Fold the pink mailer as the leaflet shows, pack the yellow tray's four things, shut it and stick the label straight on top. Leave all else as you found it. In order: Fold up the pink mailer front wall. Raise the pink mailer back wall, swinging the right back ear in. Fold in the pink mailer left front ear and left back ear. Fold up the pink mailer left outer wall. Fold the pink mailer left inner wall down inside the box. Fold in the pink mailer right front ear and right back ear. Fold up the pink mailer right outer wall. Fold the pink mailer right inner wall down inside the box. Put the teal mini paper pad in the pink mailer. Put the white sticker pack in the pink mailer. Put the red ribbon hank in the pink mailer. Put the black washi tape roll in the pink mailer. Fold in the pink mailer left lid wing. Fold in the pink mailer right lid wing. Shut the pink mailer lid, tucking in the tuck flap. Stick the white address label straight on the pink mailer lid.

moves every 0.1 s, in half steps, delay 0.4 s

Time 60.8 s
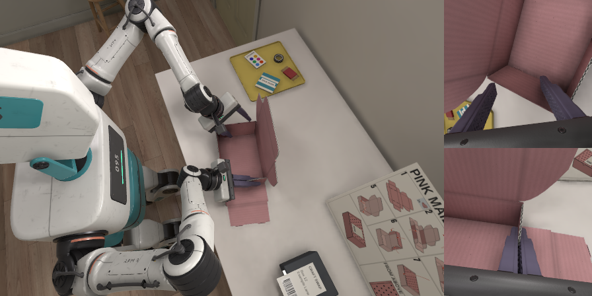C568 R524713303580559510512501401003e483623242 L509703352544589512423545455080e440627406

L498550510507506510500
L496550509504504511500
hold
hold
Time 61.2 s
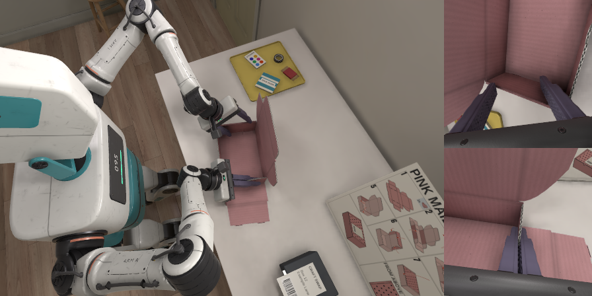C568 R524713303580559511512501401002e483623242 L509704352547587515419549468080e441627405

hold
hold
hold
hold
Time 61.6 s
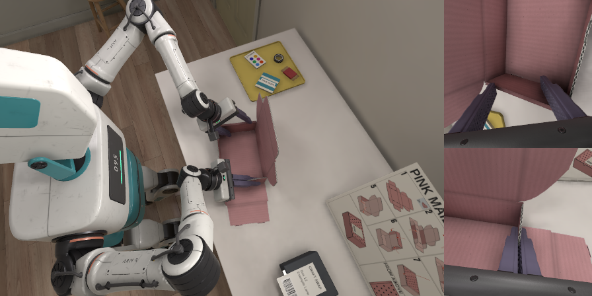C568 R524713303580559511512501401002e483623242 L509705352549586515420551470081e441627405

L496528514502502516500
L497514516
L496510520
L494514519
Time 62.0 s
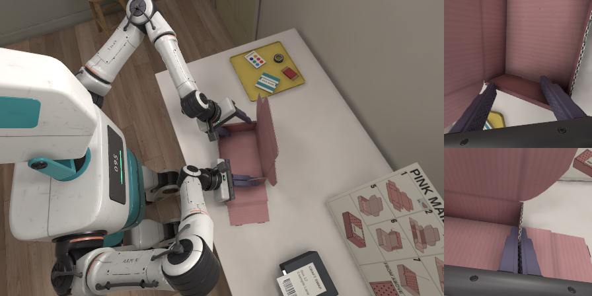C568 R524713303580559511512501401002e483623242 L509705352549586516420552470081e441627405

L494522519506502511500
L494532519
L494540519
L493548521
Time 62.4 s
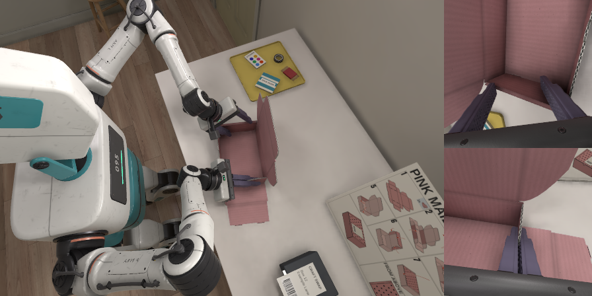C568 R524713303580559510512501401002e483623242 L509705353548587514418550470081e440628406

L493550521
hold
hold
hold
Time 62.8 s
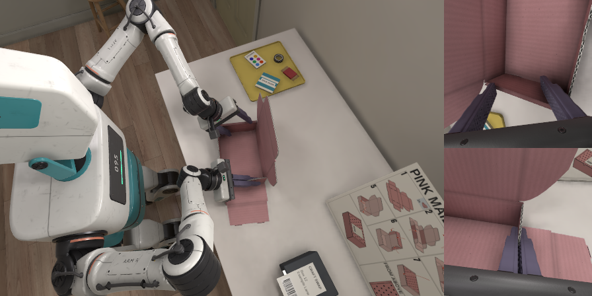C568 R524713303580559511512501401002e483623242 L509705353548587514418550470081e441628406

L501516513496490514500e505496493
L506488507486476511488
L504486511476456505500
L500494511466438498475
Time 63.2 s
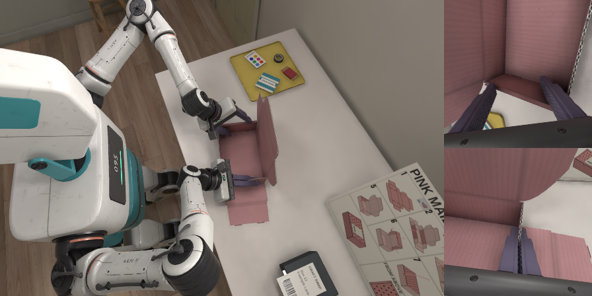C568 R524713303580559511512501401002e483623242 L509705353549586514419551471081e441628406

L493510510460430498500
L492516508459430495460
L493518501460428496500e489510515
L495520502462428497486
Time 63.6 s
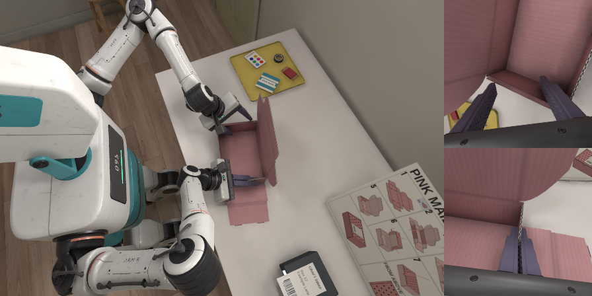C568 R524713303580559511512502401002e483623242 L509703354544589513428543445080e439628408

L495524496461430498500
L497528497464434497496
L500528496478460499500
L502526496493486501485
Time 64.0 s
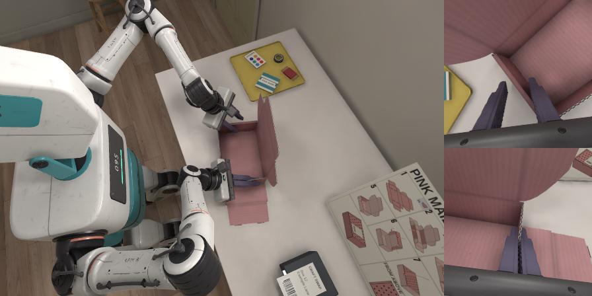C568 R524713303580559510512501401002e483623242 L507705356541591508465524409040e437631411

L504518500
L503512503
hold
L503512503502500501497
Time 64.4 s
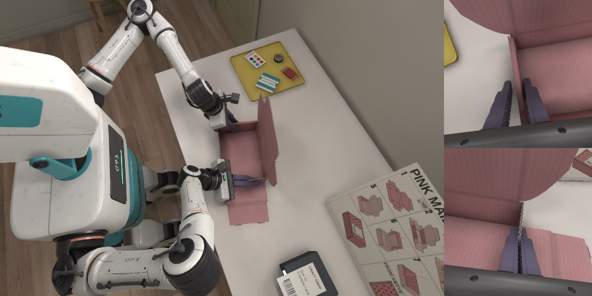C568 R524713303580559510512501401002e483623242 L506710355540592504509500400022e437635413

L503514503
L503518503
hold
hold
R504504500500500500500
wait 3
R502502501500500500500
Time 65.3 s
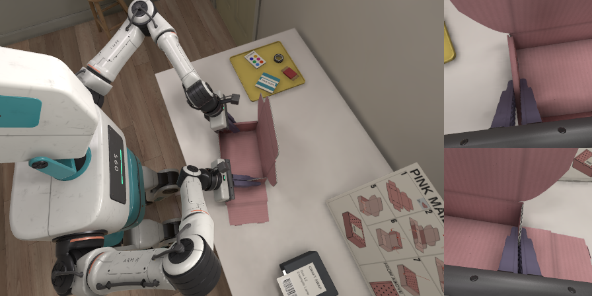C568 R524713303580559510512501401002e483623242 L506711354540591504510500400009e437635413

hold
hold
hold
R502502501500500500520
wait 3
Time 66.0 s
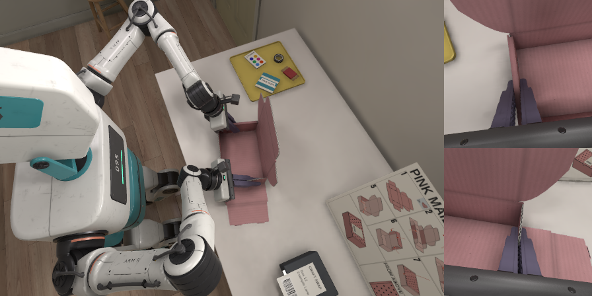C568 R524713303580559510512501401003e483623242 L506711354540591504510500400009e437635413

hold
hold
R501496498498500504540
R492468494497498512540
R484438493498492514540e469444445
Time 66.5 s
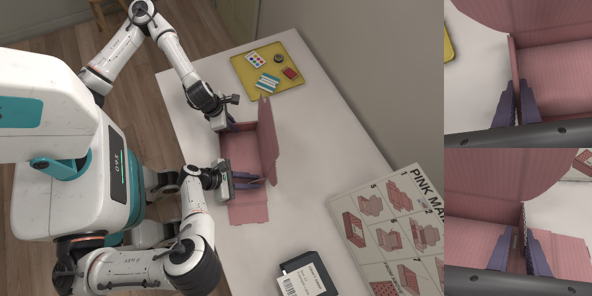C568 R524713303580559510512501401023e483623242 L506711354540591504510500400009e437635413

R480424487497482512540e457438423
R479428478495470511540e452450396
R484454467493450510540e448478359
R486482457492434509540e443506344
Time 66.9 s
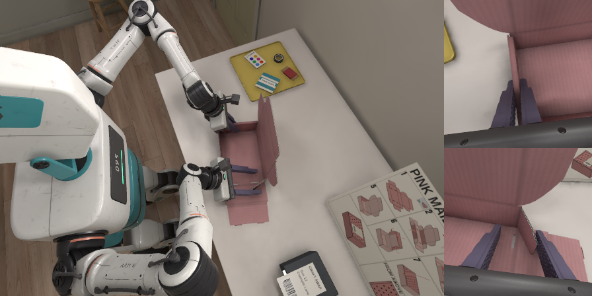C568 R522708302577563510513500401063e482620239 L506711354540591504510500400009e437635413

R486498461494438508538e445516371
R486502472495448507500e447500420
R486504477493452506500e451488452
R487502479494456504500e464502458
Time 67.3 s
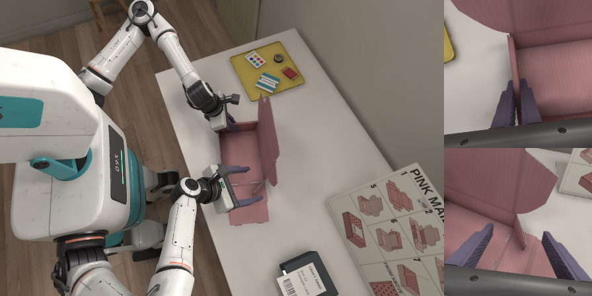C568 R518695296565570529542498409101e471610216 L506711354540591504510500400009e437636413

R490500483497460503500e482532451
R489502484497462503500e496560444
R485504485494462504500e503576447
R479512482493454506500e509588454
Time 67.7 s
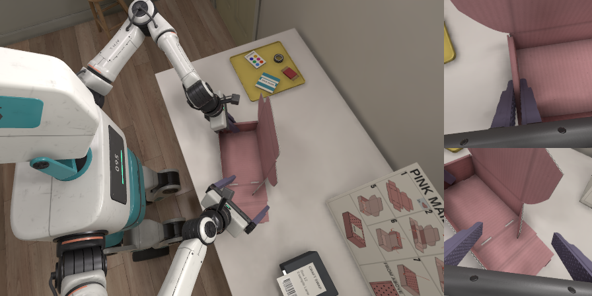C568 R514695289544574551577498436128e458611193 L506711354540591504510500400009e437635413

R470522478492442508500e513590464
R471550481496452505500e514578478
R482584490499478502500e513558490
R510578502498490499500e523534508
